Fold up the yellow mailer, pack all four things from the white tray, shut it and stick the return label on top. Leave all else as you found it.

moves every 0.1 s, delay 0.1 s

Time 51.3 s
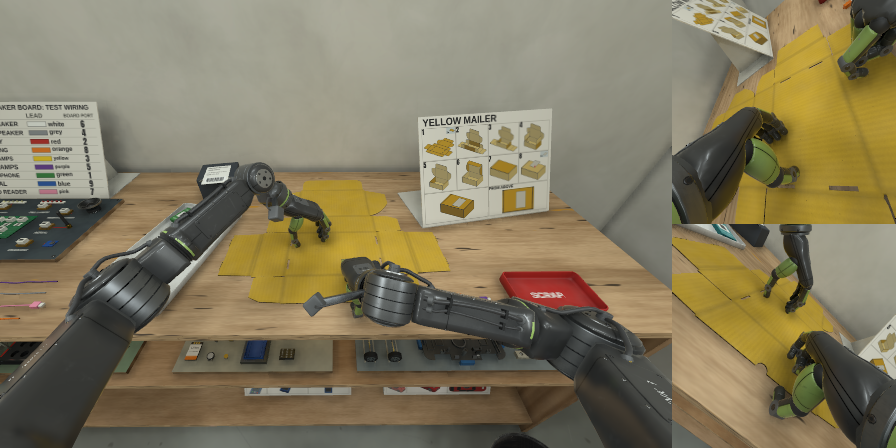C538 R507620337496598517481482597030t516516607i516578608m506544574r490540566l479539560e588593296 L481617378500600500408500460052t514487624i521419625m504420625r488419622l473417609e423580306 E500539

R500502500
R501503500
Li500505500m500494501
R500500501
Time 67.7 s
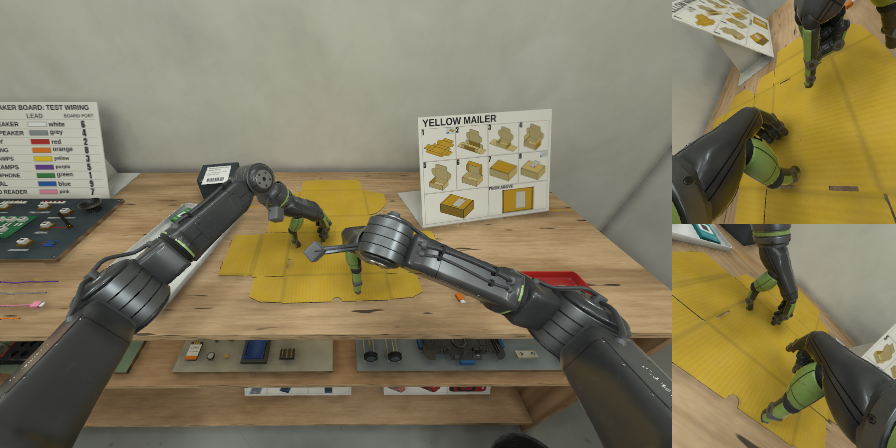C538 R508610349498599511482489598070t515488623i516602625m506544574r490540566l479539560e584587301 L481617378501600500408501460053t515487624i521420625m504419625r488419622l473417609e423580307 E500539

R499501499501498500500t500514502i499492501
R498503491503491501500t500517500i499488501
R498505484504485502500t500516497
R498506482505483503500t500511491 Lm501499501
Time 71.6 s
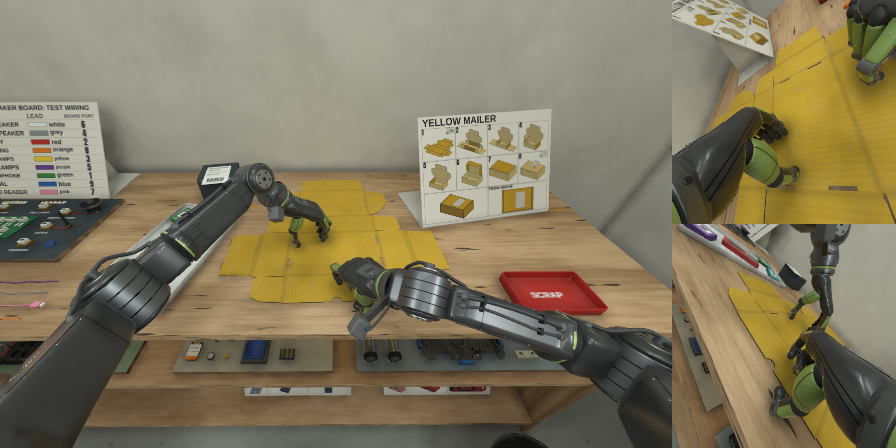C538 R505620336484596521442474577030t516516607i516578607m506544574r490540566l479539559e600593288 L481617378500600500408500460052t515487624i521420625m504419625r488419622l473417609e423580307 E500539

R499502505
R499502507
R499502507
R499502507
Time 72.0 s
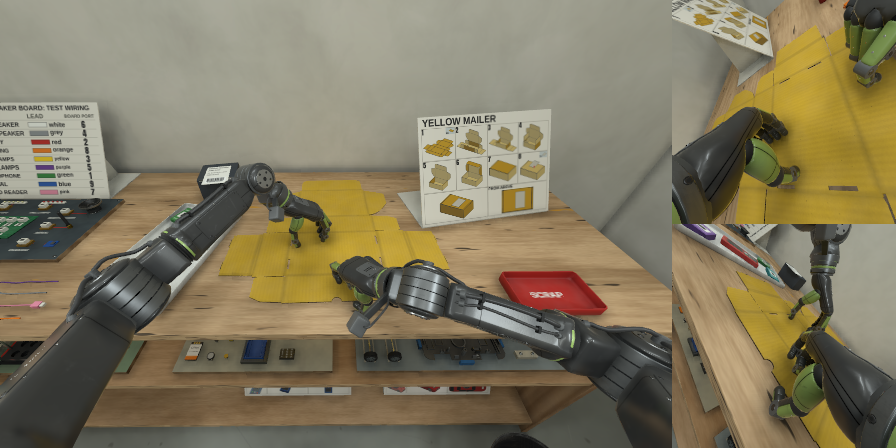C538 R505620338484596521442474577030t516516607i516578607m506544574r490540566l479539559e599593289 L481617379500600500408500460052t515487625i521420626m504419625r488419622l473417609e423580307 E500539

R500503506 Lt499501500
R500503505
R500502506t499500500
R500501506 Li502493500m500504500
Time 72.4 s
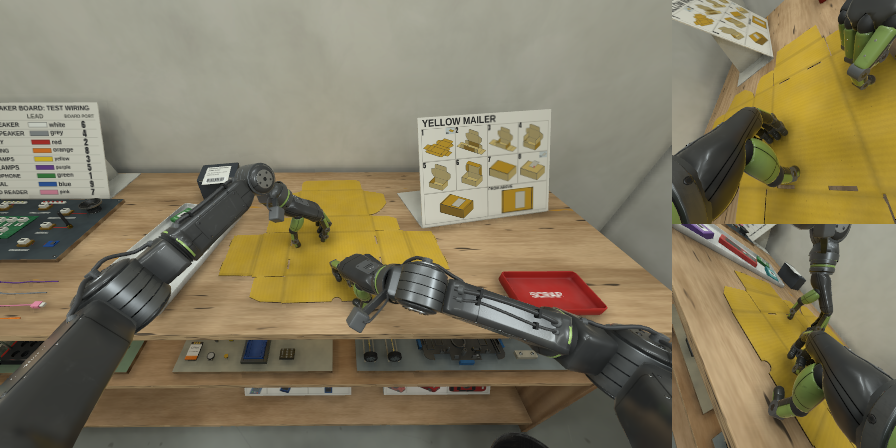C538 R505620339484597521442474577030t517516607i516578607m506544574r490540566l479539559e599593290 L481617379500600501408500460052t515487625i521420626m504419625r488419622l473417609e423580307 E500539

R500499505t498501500
R500497505
R500495505t497502499 L496523497
R500493505t496503499 L496523497
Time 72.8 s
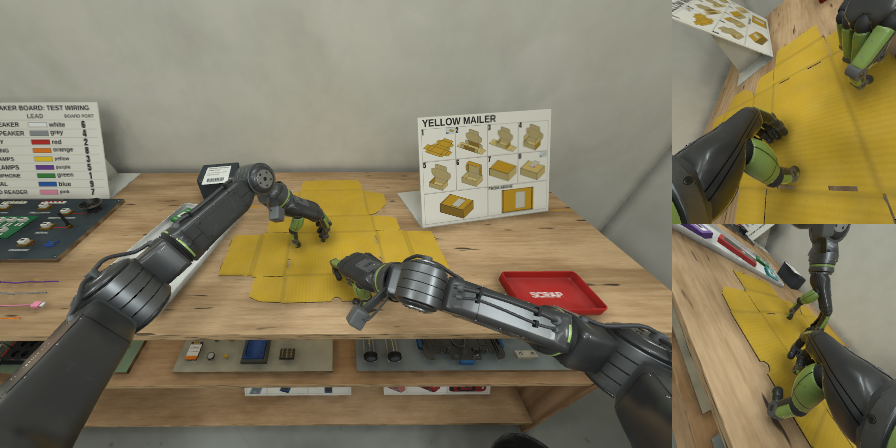C538 R505620339484597520442474577032t518514608i516578607m506544574r490540566l479539559e599592290 L481617379500600500408500460053t515487625i521419625m504419625r488419622l473417609e423580307 E500539

R500491505t495503498 Lt500501500
R500489506
R499488507t495503498
R499487508t495504498 Lt500501500m500505501
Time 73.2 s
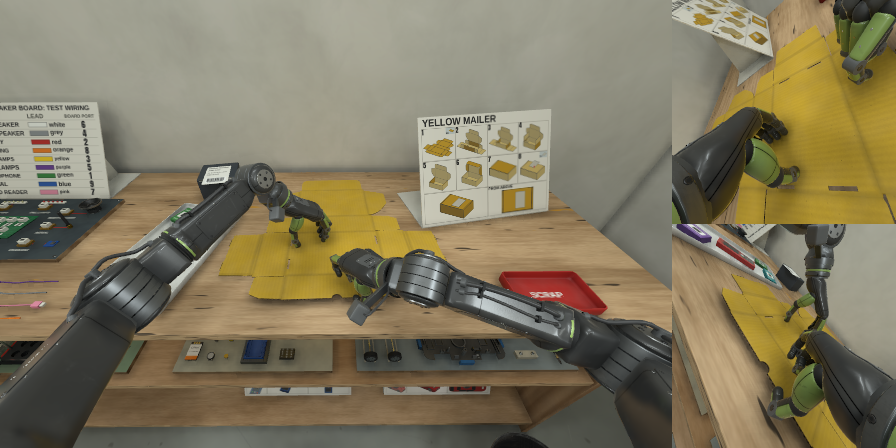C538 R505617340484597520442474577031t518515608i516578607m506544574r490540566l479539559e599591291 L481617379500600500408500460053t515487624i521419625m504419625r488419622l473417609e423580307 E500539

R499490506t498501499
R499495503t502499500 Li501493501
hold
hold
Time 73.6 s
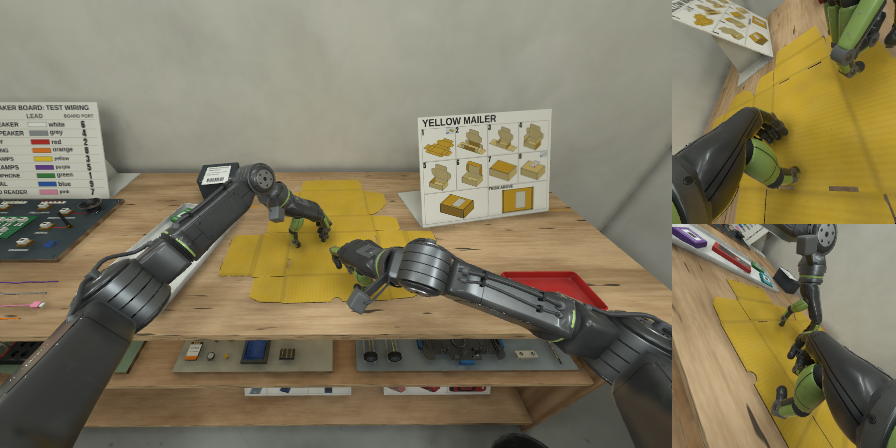C538 R505612341484596521442474577028t514518606i516578607m506544574r490540566l479539559e598589292 L481617378500600500408500460053t515488624i521420625m504420625r488419622l473417609e423580307 E500539

Rt501499500 Lt500499500
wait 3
Lm500504500
hold
R500503499498500499500
R501507493493500495500 Lt500498500
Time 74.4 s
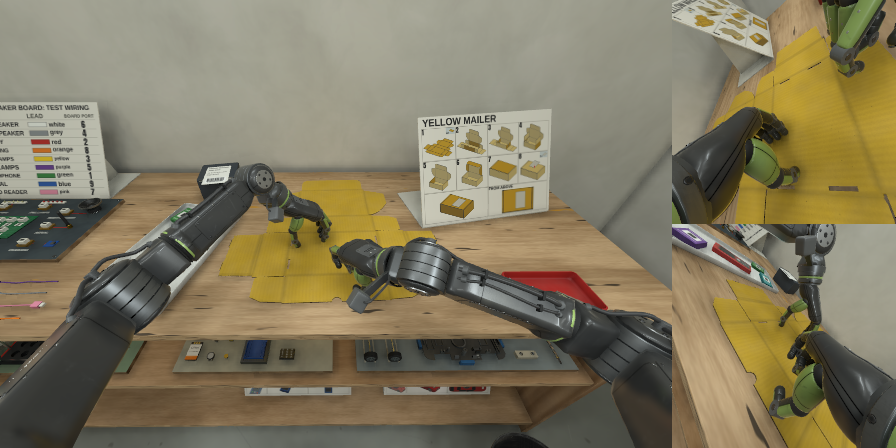C538 R505612341484596521442473577029t516517607i516578607m506544574r490540566l479539559e598589292 L481617378501600501408501461053t515487624i521420626m504420625r488419622l473417609e423580307 E500539

R501511489489499492500 Li500493500
R501513491490499492500
R501513495493500494500 Lt500498501
R500512499496500497500
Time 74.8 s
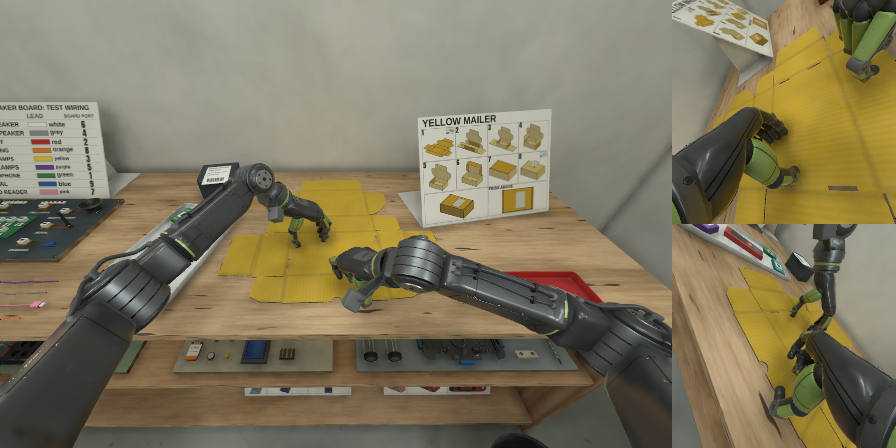C538 R506617336494600508439490579029t516517607i516578607m506544574r490540566l479539559e596588295 L481617378500600500408501461053t515487624i521419625m504419625r488419622l473417609e423580307 E500539

R500510502498500499500 Lt500498501
R500506503
Li501494501
hold
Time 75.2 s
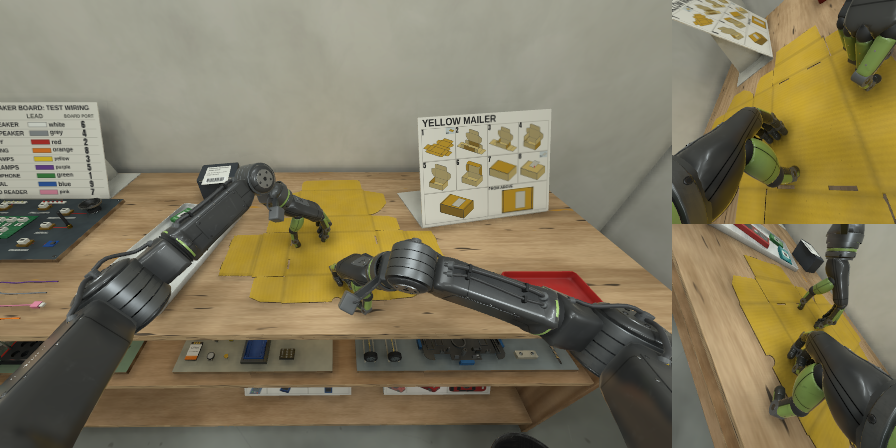C538 R506620336496600505439493579029t516517607i516578607m506544574r490540566l479539559e595588295 L481617378500600500408500461052t515487625i521419625m504419625r488419622l473417609e423580307 E500539

hold
Lm501504500
R500502502 Li500495500
R500503502 Lm501501500
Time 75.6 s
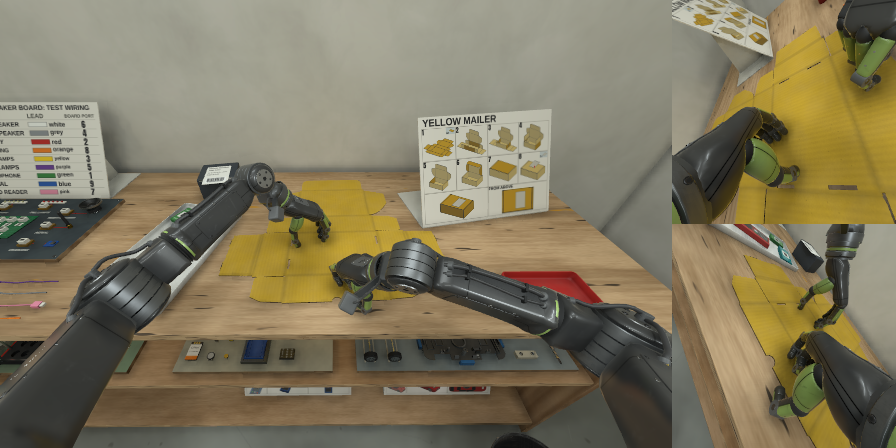C538 R506620336496600505439493579029t516517607i516578607m506544574r490540566l479539559e595588295 L481617378500600500408500460051t515486625i521419626m504422625r488419622l473417609e424580307 E500539

R500504502 Li500496500
R500504501 Lt501500500m500499501
R499503501 Li500497501
R499503501 Lm500498501
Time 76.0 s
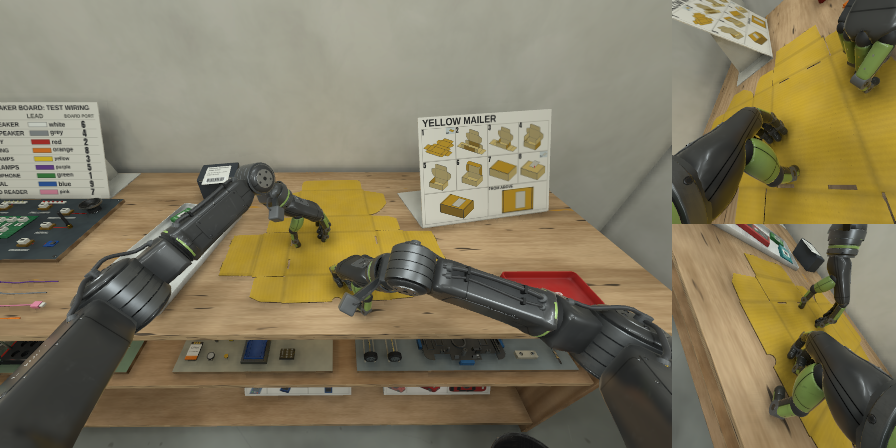C538 R506622336496600505439493579029t516517607i516578607m506544574r490540566l479539559e595589294 L481617378500600500408500460050t515486624i521418625m505423625r488419622l473417609e424580307 E500539

R500504501 Li500497501m500497501
R500501502t500499500 Lt501500500i500498501m500496501
hold
Lm500495500
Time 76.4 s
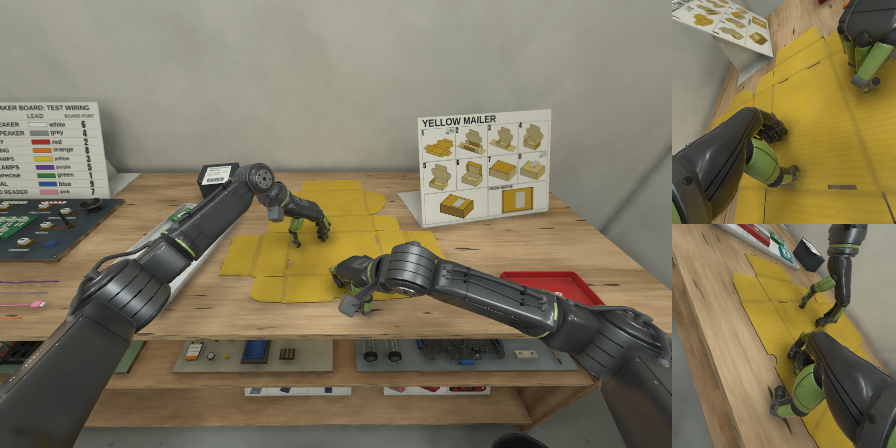C538 R506622336496600505439493579029t516517607i516578607m506544574r490540566l479539559e595589295 L481617378500600500408500461050t515486624i521418626m504423625r488419622l473417609e423580307 E500539

R500501501
Lt501501500i501499500m499495500
Lm499497501
hold
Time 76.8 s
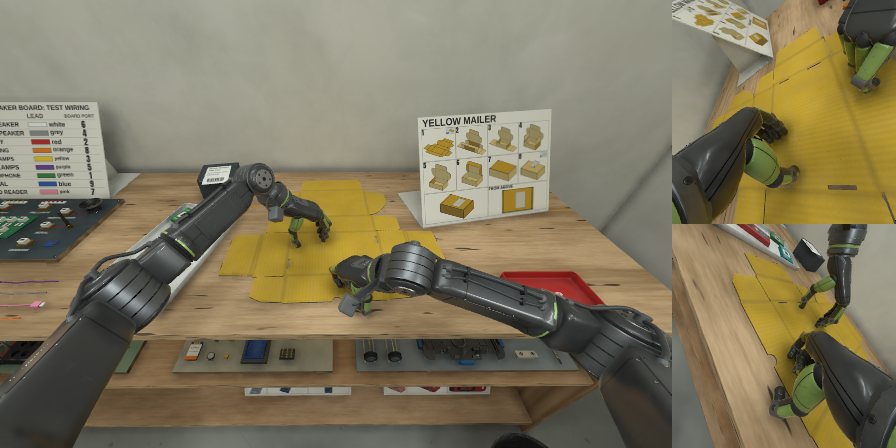C538 R506622336496600505439493579030t516516607i516578607m506544574r490540566l479539559e595589294 L481617378500600500408500461053t515487624i521419625m504418625r488419622l473417609e423580307 E500539

R500501503 Lt502500501i501499501m500499501
R500502504
R500502506t500499500 Li501500501
R499503507 Lm499499501
R499503507
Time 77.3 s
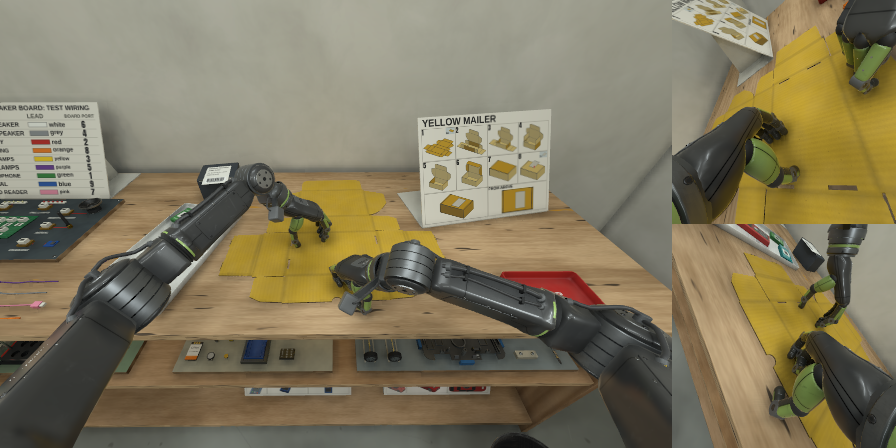C538 R506622338496600505439493579030t516516607i516578607m506544574r490540566l479539559e595589295 L481617379500600500408500460053t515487624i521419625m504419625r488419622l473417609e423580307 E500539

R500503507
R500503507 Lm499499501
Lm499500501
R500503504t499500500 Li501500501
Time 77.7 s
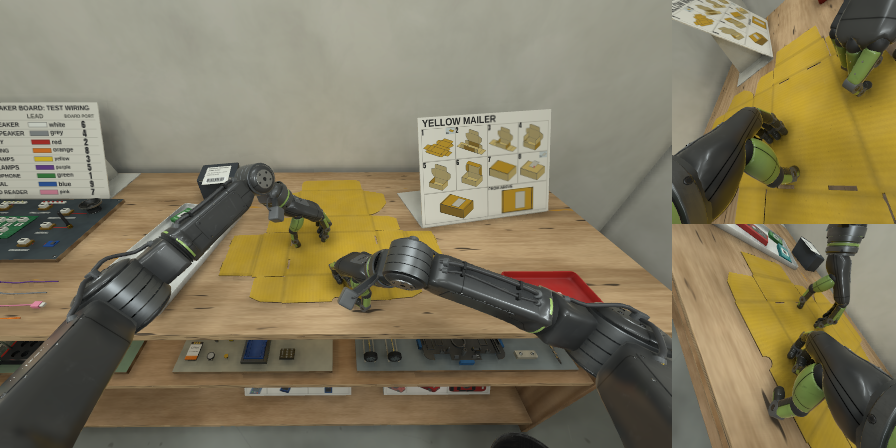C538 R506622339496600505439494579031t517515607i516578607m506544574r490540566l479539559e594589295 L481617379500600500408500460053t515487624i521419625m504419625r488419622l473417609e423580307 E500539

hold
R500503504 Li501500501
Lt503500500
Rt498501500 Li501500500
R500503505
R500503507t498502500
R500503508 Lm500500501
R500503508t497503499
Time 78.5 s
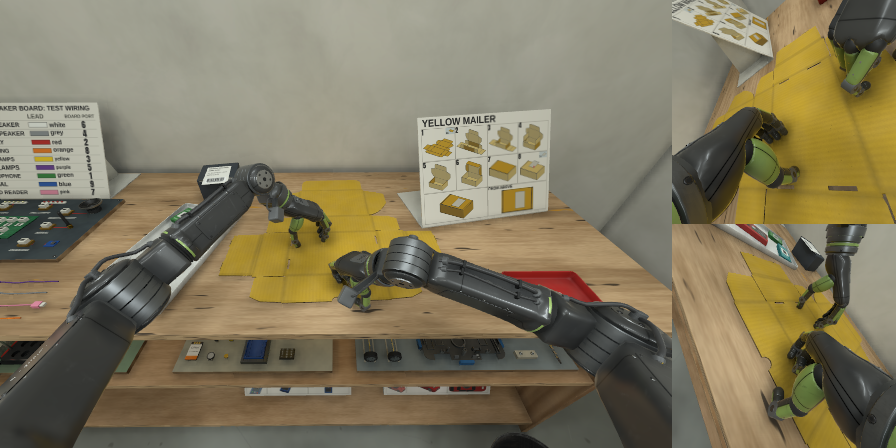C538 R506622340496600505439494579032t518514607i516578607m506544574r490540566l479539559e594589296 L481617379500600501408500461053t514487624i521419625m504419625r488419622l473417609e423580307 E500539

R499502508 Lt503499501
Rt495504499 Li501501501
R499500507
R499498507t494506498 Lt504499500i501501500
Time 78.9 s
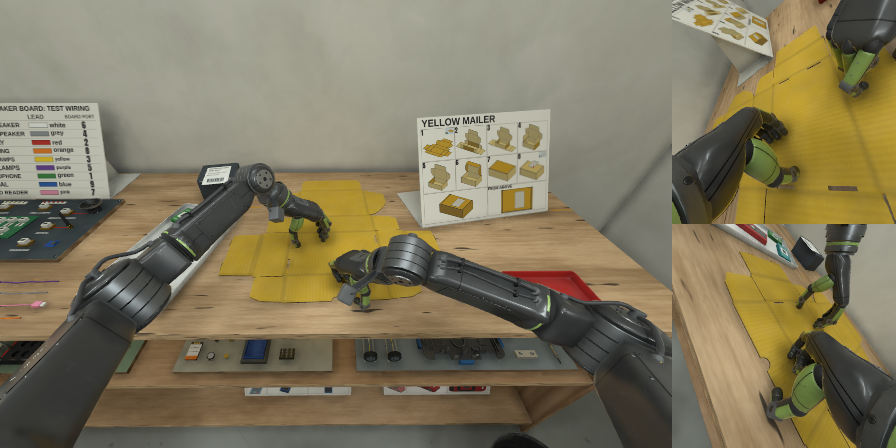C538 R506621340496600504439494579033t518513608i516578607m506544574r490540566l479539559e593589296 L481617379500600501408500460052t514487625i521420626m504419625r488419622l473417609e423580307 E500539

R499496507
R499494507t493507497
R499494507
Rt493508496
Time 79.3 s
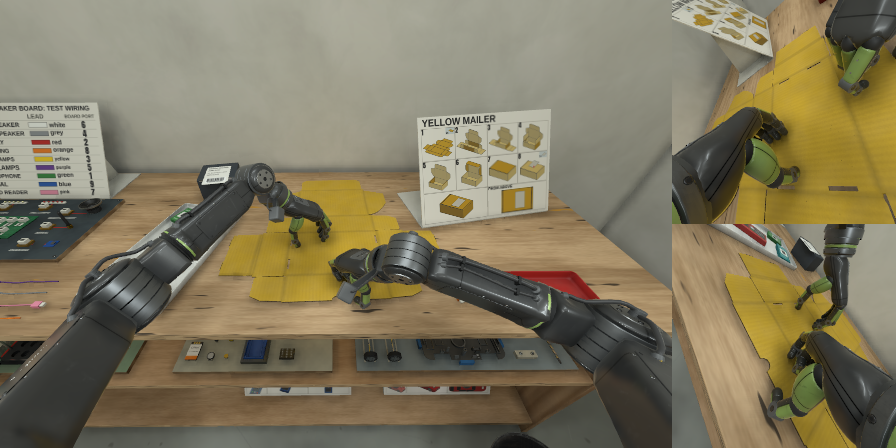C538 R506620340496600504440494579032t517514609i516578607m506544574r490540566l479539559e593588296 L481617379500600501408500460053t515487624i521419625m504420625r488419622l473417609e423580307 E500539

Rt494508495 Lm501500501
Rt494508495 L496523497
Rt494508494
R499497508 Lt503498501
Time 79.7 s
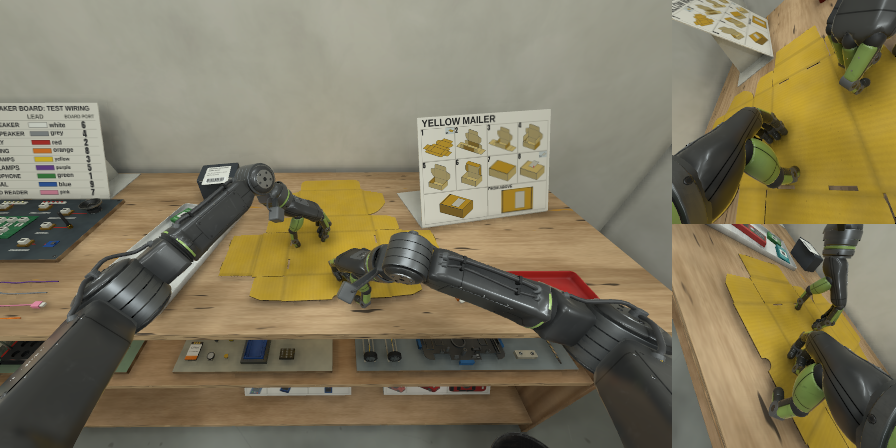C538 R506620340496600504440494579031t516515608i516578607m506544574r490540566l479539559e594588296 L481617379500600501408500460053t515487624i521419625m504419625r488419622l473417609e423580307 E500539

R499495509 Li501502501
R499492510t495507494
R499490509
R499488510
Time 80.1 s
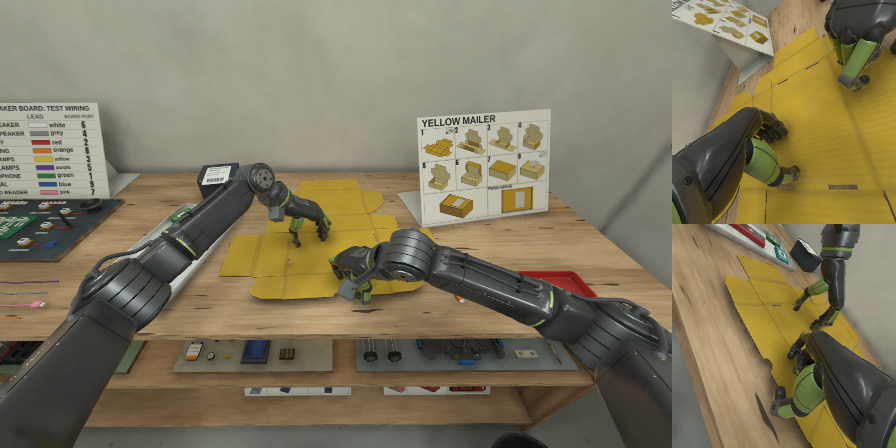C538 R506618340496600504440494579029t515517607i516578607m506544574r490540566l479539559e594587297 L481617379499600501408500460052t515487625i521419625m504420625r488419622l473417609e423580307 E500539

R498487511
R498487512t496505495
R498488513t496504495 Li502502500
R499489514
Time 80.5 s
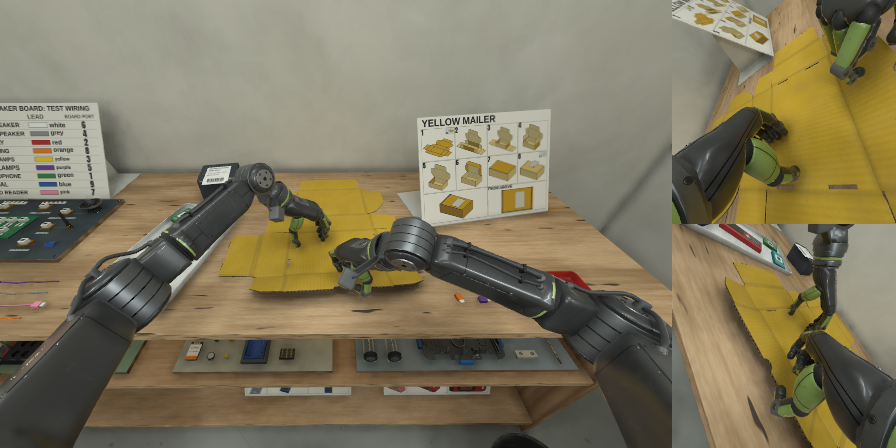C538 R506613342496600505440494579028t515518606i516578607m506544574r490540566l479539559e593585298 L481617379500600501408500460052t515486625i521419626m504420625r488419622l473417609e423580307 E500539

R499489515t497503496
R498491513 Lt504499499
R499497501501505501500t497501497
R501504486502511502500t500497500
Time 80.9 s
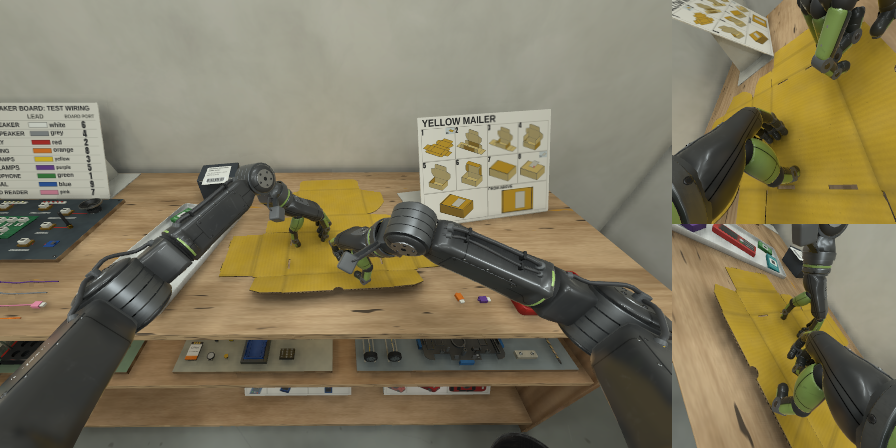C538 R506609344495600506442493581023t513523604i516578607m506544574r490540566l479539559e592583299 L481617379500600500408500460052t516488624i522420625m505420625r488419622l473417609e424580307 E500539

R503512482503514502500t503494502 Li501502501
R503520488504515502500t503494502 Lm499499501
R503522495504516502500t502496502 Lt502497501i500502501
R502520500504515501500t501498501e494514496
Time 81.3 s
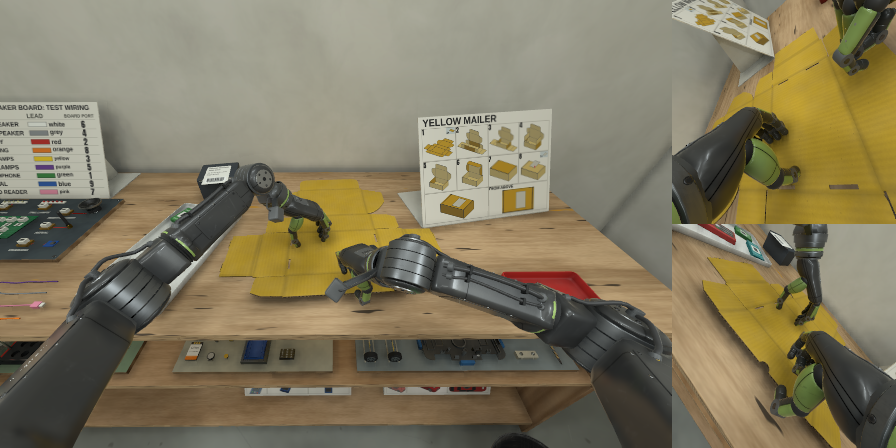C538 R507616338494599512460487591028t515518606i516578607m506544574r490540566l479539559e593588296 L481617379501600501408501460052t516487624i522420625m505420625r488419622l473417609e423580307 E500539

R502514502503514501500
R502508503502512501500
R501504503501507500500
hold
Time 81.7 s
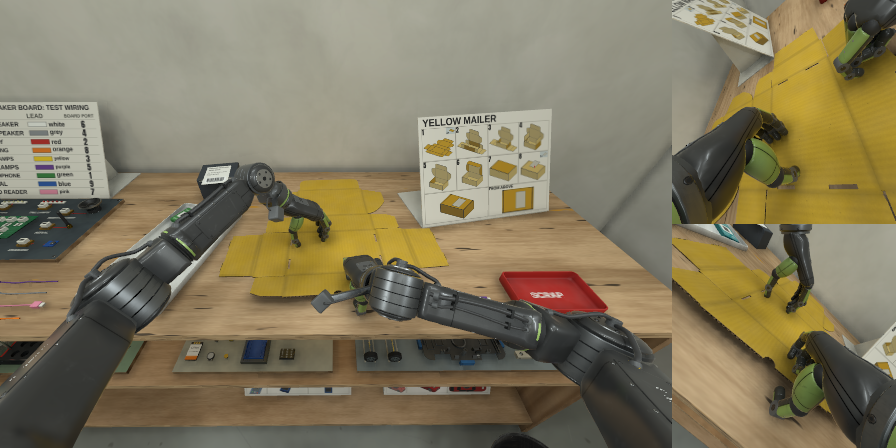C538 R508621339495598517478482596030t516516607i516578607m506544574r490540566l479539559e590594295 L481617379500600500408500460052t515487624i521420626m504420625r488419622l473417609e424580307 E500539

hold
R500498508500498499500
R500497515500497499500
R500497517
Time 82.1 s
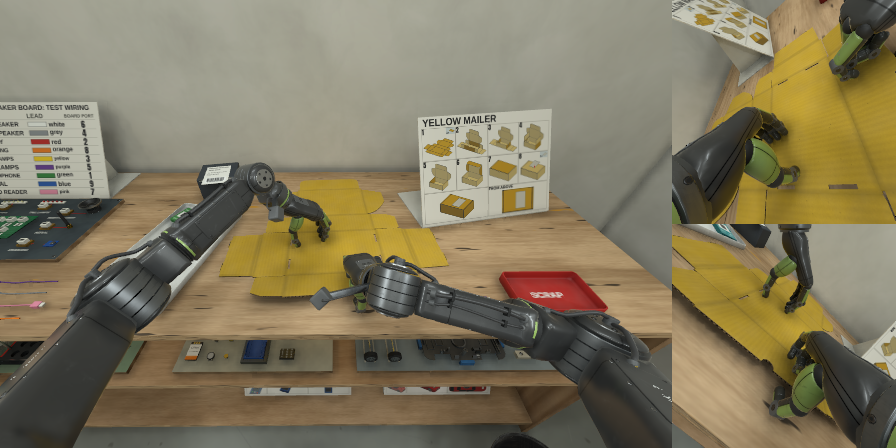C538 R508620341496598517477482596030t516516607i516578607m506544574r490540566l479539559e590594295 L481617379500600500408500460052t515487624i521420626m504420625r488419622l473417609e424580307 E500539

R500498514 Lm500499500
R500493509
R499486506501500500500
R499479508508500502500
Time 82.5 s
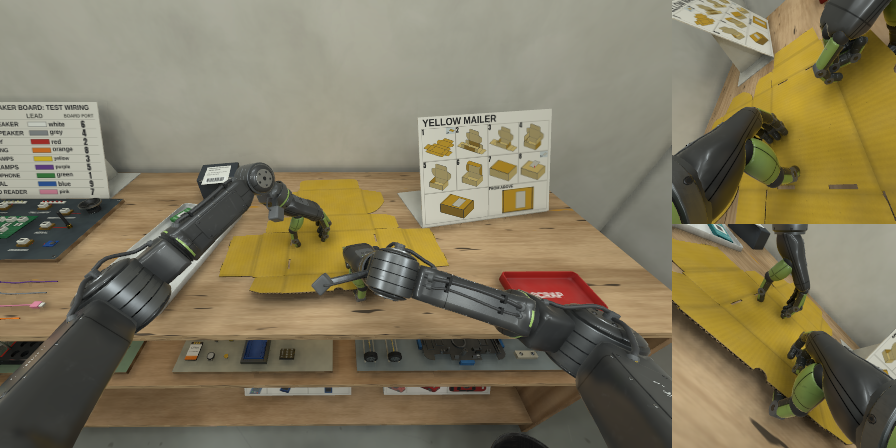C538 R508617346496598518477482595030t516516607i516578607m506544574r490540566l479539559e589591297 L481617379500600500408500460052t515487624i521420626m504420625r488419622l473417609e424580307 E500539

R499475512513500503500e505494501 Li501503500
R499476518509500502500t500501499e502491504
R499479524e497488508
R499484529t499502498e494488509 Lm500499501
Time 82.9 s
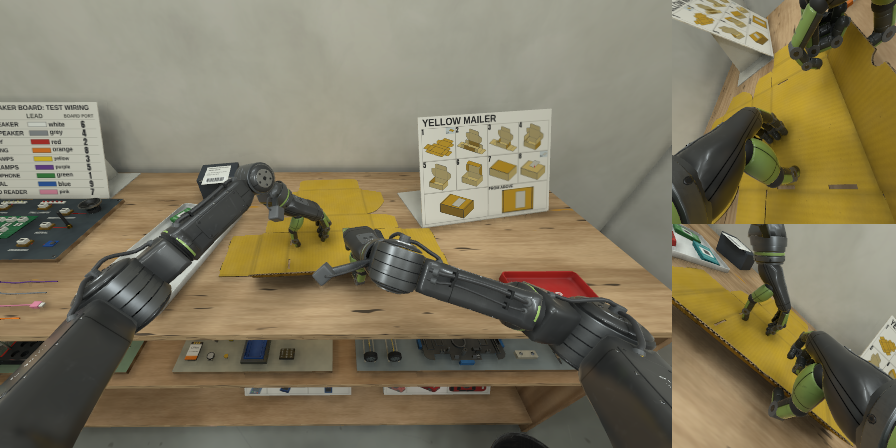C538 R508608352493595530477469592031t517515608i516578607m506544574r490540566l479539559e589589298 L481617379500600500408500460052t515487624i521419625m504420625r488419622l473417609e424580307 E500539

R498490531500500500500e491490509
R498497532t498503498
R498503531
R499508526
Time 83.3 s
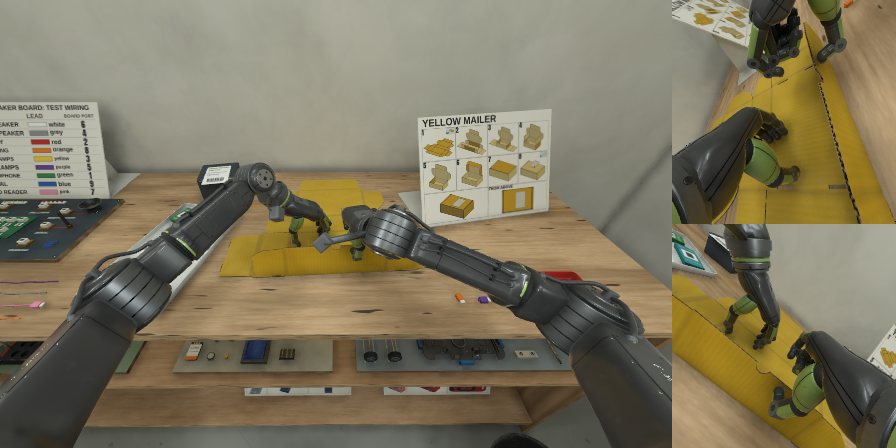C538 R507605365493595530477469592030t516516607i516578607m506544574r490540566l479539559e586585301 L481617379500600500408500460052t515487624i521419625m504420625r488419622l473417609e424580307 E500539

R499510520
R499509513
R499506508 Lt503497501
hold
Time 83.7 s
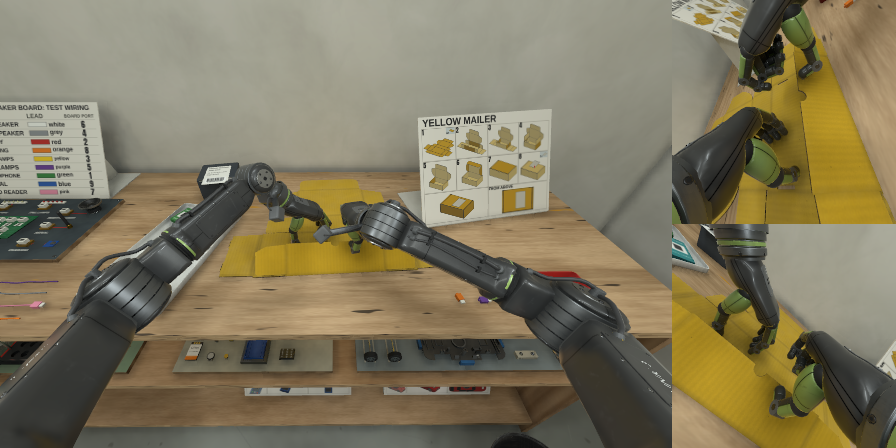C538 R506608372493595530477469592029t516517607i516578607m506544574r490540566l479539559e583586303 L481617379500600500408500460052t515487624i521419625m504420625r488419622l473417609e424580307 E500539

hold
hold
R501484490t499494509i499509514
R502467476t498485517i499518518e509486502 Lt503498500
R503466465499501500500t498481516e511485501
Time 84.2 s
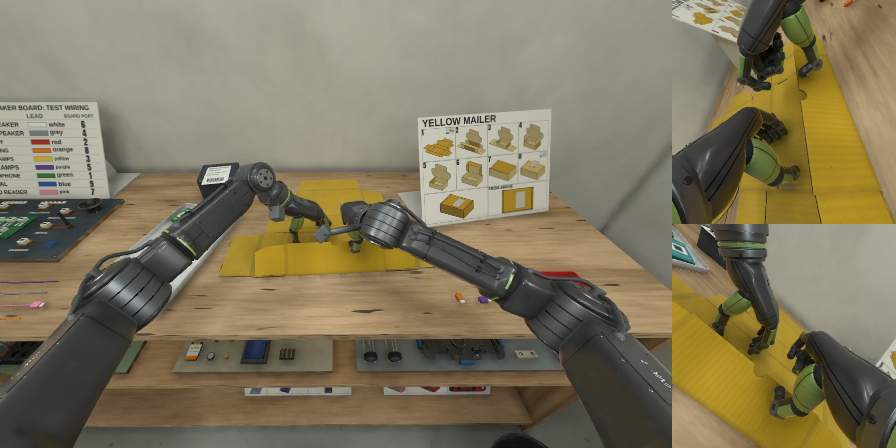C538 R507603369493595531477468592035t516513612i515584616m506544574r490540566l479539559e585583303 L481617379499600500408499460052t515487625i521420625m504420625r488419622l473417609e424580307 E500539

R507475460498502500500t493488509e511490498 Lm500498501
R518485462495506500500t500496502e512492496
R530493466491511500500t502499500 Lt502497500i500504501
R536497470489514500500
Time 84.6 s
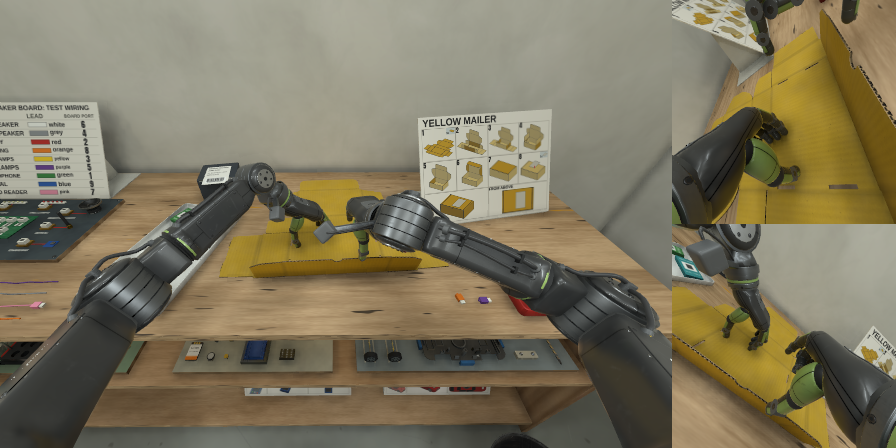C538 R511594354494596528482471594057t511498625i515596625m506544575r490540566l479539559e589580302 L481617379500600500408500460052t515487625i521420625m504420625r488419622l473417609e424580307 E500539

R539500473488515499500 Lt502497499
R539501473487515499500e520494490
R539502472487514499500e523482489
R535505475489513499500e527478487
